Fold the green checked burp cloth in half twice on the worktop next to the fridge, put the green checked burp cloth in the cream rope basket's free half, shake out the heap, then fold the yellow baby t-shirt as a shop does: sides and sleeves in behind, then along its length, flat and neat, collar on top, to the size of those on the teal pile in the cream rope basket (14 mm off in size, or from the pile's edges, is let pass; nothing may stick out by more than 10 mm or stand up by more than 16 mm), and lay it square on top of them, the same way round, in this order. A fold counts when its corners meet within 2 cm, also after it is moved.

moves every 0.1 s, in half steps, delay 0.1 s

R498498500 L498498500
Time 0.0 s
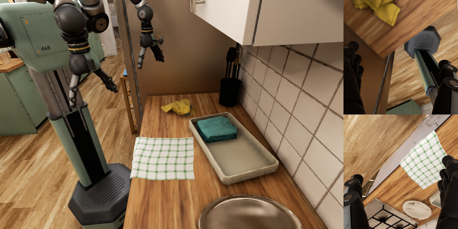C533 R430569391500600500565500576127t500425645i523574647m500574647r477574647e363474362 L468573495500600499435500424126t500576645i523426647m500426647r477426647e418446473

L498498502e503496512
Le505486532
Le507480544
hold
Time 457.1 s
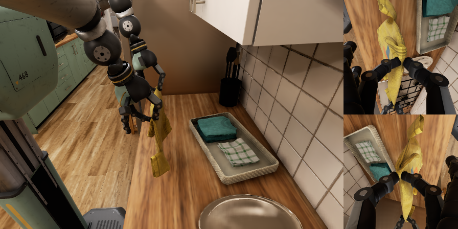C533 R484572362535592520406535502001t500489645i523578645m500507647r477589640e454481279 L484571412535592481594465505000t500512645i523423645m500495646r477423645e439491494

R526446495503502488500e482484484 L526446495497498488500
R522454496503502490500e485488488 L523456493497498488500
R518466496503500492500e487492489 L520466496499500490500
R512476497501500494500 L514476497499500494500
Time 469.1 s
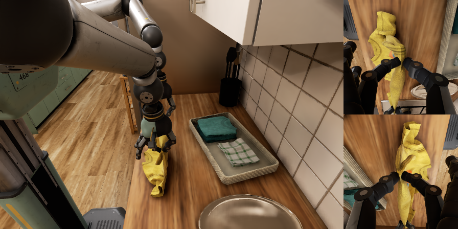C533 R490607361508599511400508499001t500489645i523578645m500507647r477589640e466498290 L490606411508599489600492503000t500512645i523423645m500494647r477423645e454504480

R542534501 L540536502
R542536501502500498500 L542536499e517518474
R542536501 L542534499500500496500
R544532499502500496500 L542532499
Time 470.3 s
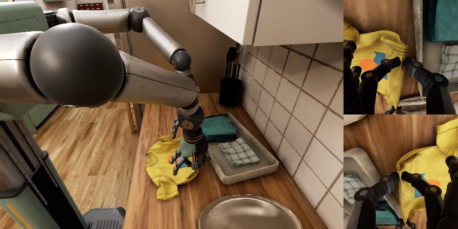C533 R518628361511599512401511499001t500489645i523578645m500507647r477589640e471515302 L518627411511599488599489503000t500512645i523423645m500494647r477423645e463518466

R508506501502500498500 L508504499
L502502500
hold
R498498498
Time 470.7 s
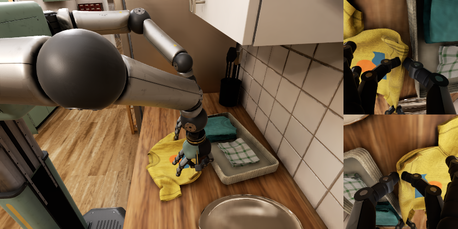C533 R520630361512598513401512499001t500489645i523578645m500507647r477589640e471516303 L521628411513598488599488503000t500512645i523423645m500494647r477423645e463520464

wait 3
R496496498 L496496500
R494496499 L494494501
R494496499
hold
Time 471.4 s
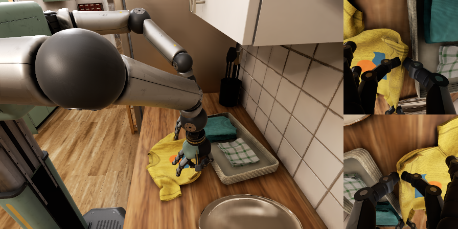C533 R520629361512598513401512499001t500489645i523578645m500507647r477589640e471516302 L520628411513598488599487503000t500512645i523423645m500494647r477423645e463520465

hold
hold
R498494500500500498500 L496494498
R496488498e500490502 L494488499500500498500
R494480497502500496500e498484496 L494480499498500496500
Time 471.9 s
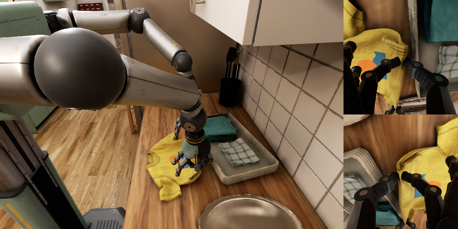C533 R520629361512598513401513499001t500489645i523578645m500507647r477589640e471516302 L520627411513598488599488503000t500512645i523423645m500494647r477423645e463519465

R492476497501500494500e497486488 L494474499497500494500e497484510
R494466497503500492500e496484482 L494468499497500492500
R494460497505500491500 L494460497497500490500
R491462495503500490500 L491460495497500490500
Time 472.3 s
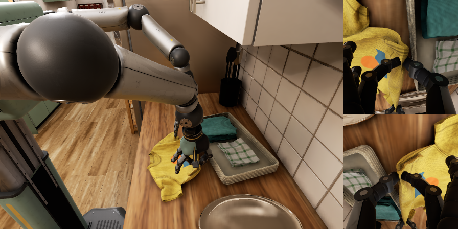C533 R519623361517598514401517499001t500489645i523578645m500507647r477589640e470511299 L520622411517598486599483503000t500512645i523423645m500494647r477423645e462515468

R493456495503500490500 L493456495497500488500
R491456495505500489500 L492456497497500488500
R493456495505502489500 L494456497497498490500
R493456495503502490500 L496456496497498490500
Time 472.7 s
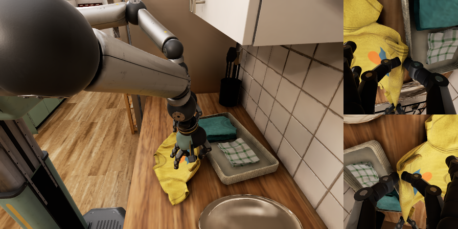C533 R518615360524596517403525500001t500489645i523578645m500507647r477589640e468506292 L518613410525595484597475504000t500512645i523423645m500494647r477423645e459511474

R495456494503500490500 L496456496497500488500
R495458494503500488500 L495458494497500488500
R495458494503500488500 L497458494499500488500
R495458494503500488500 L497458494499500488500
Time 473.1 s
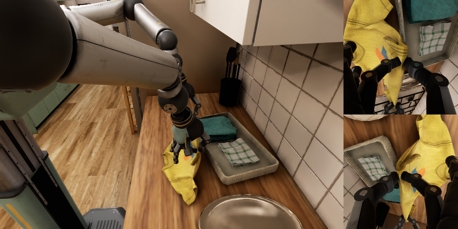C533 R518606359532593519406533501001t500489645i523578645m500507647r477589640e465501286 L518604409533593482594467505000t500512645i523423645m500494647r477423645e456507479

R497458494502502486500e488476485 L497458494498498486500
R495460494502502486500 L495458494498498486500
R495458494500500486500 L495458494498500486500
R495458494501500488500 L497458494498500486500e492478503
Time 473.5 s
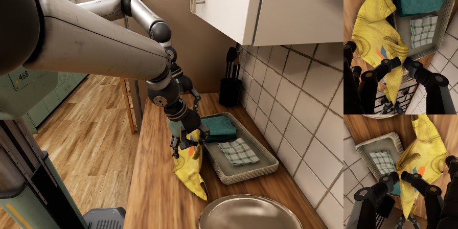C533 R518597358542589520409542503001t500489645i523578645m500507647r477589640e462496282 L518595408542589481591458506000t500512645i523423645m500494646r477423645e453504482

R497458494503502488500 L497458494498498486500e492478503
R497460492502502486500 L495460494500498486500
R497460492500500486500 L497460494500500486500
R497460494501500488500 L499458492499500488500
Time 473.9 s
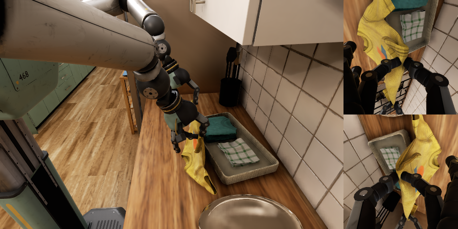C533 R518588356551584521414551504001t500489645i523578645m500507647r477589640e459493278 L518586407551584481586449508000t500513645i523423645m500495646r477423645e451499484

R499460494503502488500 L501458494499498488500
R505460493503502488500 L505460493499498488500
R509462493501502488500e489484493 L509462493499500488500
R513462495501500488500e492484497 L513464493499500488500
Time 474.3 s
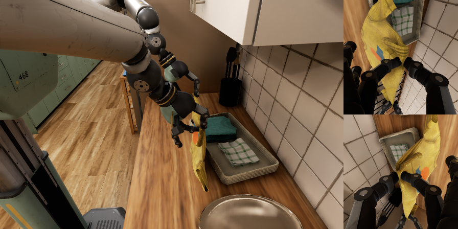C533 R519579355558578521419559505001t500489645i523578645m500507647r477589640e456490275 L519577406559579481581442509000t500513645i523423645m500495646r477423645e449497485

R516464496501500490500 L515466494501498490500
R515470494501500492500 L515470494501498492500
R511478495501500492500 L511476495499500492500
R508484497 L508484497
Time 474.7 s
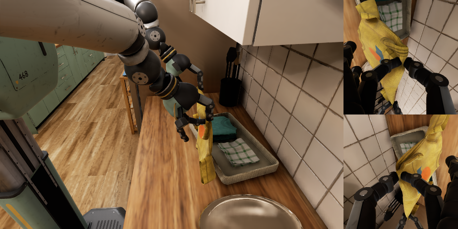C533 R522572354564574521424564506001t500489645i523578645m500507647r477589640e454487273 L523570404565574481576436509000t500513645i523423645m500495646r477423645e449494484

R502488500 L504490500500500496500
R500492500500502498500 L500494500
hold
hold
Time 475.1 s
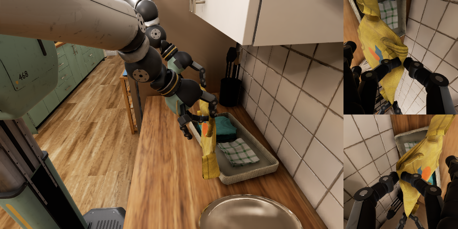C533 R524570353566572521425566506001t500489645i523578645m500507647r477589640e453486273 L524568404567572481574434509000t500513645i523423645m500495646r477423645e449494484

hold
hold
hold
hold
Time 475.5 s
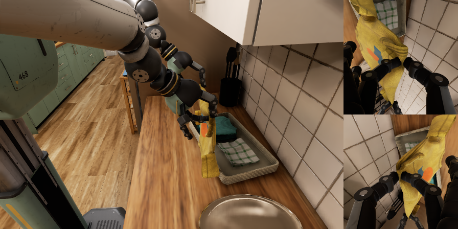C533 R524570353566572521426567507001t500489645i523578645m500507647r477589640e453486273 L524568404567572481574434509000t500513645i523423645m500495646r477423645e449494484

hold
hold
hold
hold
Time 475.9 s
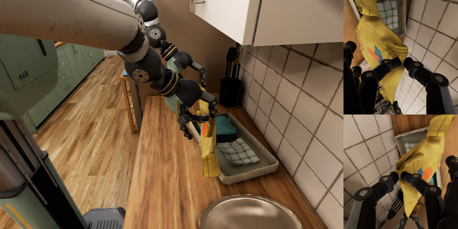C533 R524570353566572521426567507001t500489645i523578645m500507647r477589640e453486273 L524568404567572481574434509000t500513645i523423645m500495646r477423645e449494484

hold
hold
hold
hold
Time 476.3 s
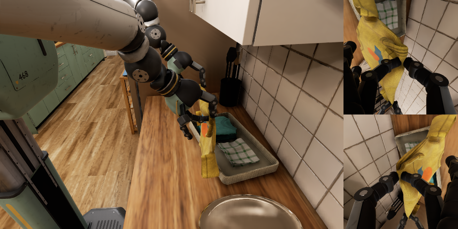C533 R524570353566572521426567507001t500489645i523578645m500507647r477589640e453486273 L524568404567572481574434509000t500513645i523423645m500495646r477423645e449494484

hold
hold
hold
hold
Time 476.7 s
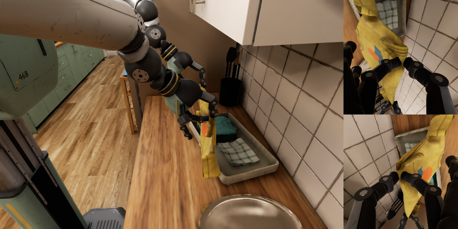C533 R524570353566572521426567507001t500489645i523578645m500507647r477589640e453486273 L524568404567572481574434509000t500513645i523423645m500495646r477423645e449494484

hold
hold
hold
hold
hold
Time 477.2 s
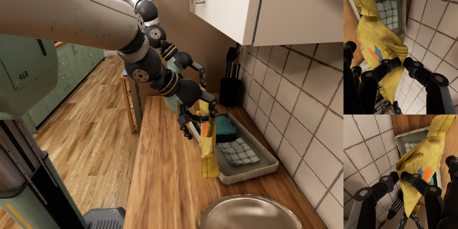C533 R524570353566572521426567507001t500489645i523578645m500507647r477589640e453486273 L524568404567572481574434509000t500513645i523423645m500495646r477423645e449494484

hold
R500500500 L500498500
R506502499 L506500499
R512504501 L512504501
